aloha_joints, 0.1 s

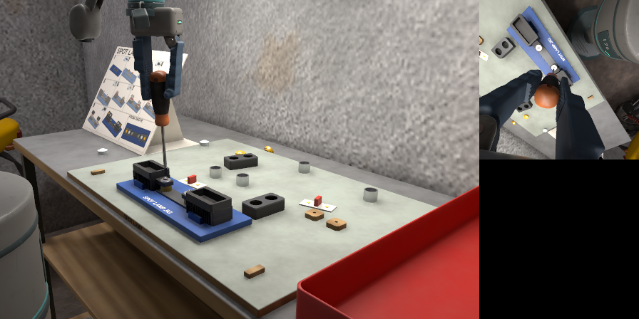R joints 17 -1 127 1 54 -50, 374 -101 229, 0 1 -100, -54 84 1, 31. Torso joints 133. Base. Camera -69 -811 362, 65 69 -30, 73 -68 0
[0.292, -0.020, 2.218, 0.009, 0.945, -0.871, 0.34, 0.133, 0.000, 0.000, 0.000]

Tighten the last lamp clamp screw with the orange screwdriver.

[0.315, -0.007, 2.204, 0.004, 0.946, -1.380, 0.24, 0.133, 0.000, 0.000, 0.000]
